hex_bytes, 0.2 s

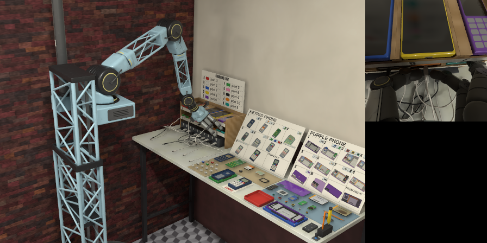R 183 956 2532, 54 79 29, 51 -4 -86, 16, tips 0 -20 157, 30 103 171, 0 19 161, -30 104 171. Camera 1063, 0 34 94, 100 -1 0

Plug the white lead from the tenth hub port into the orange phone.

7FE7FE7FE800800800E4680080080080086D7B28007E97FC8008637C3
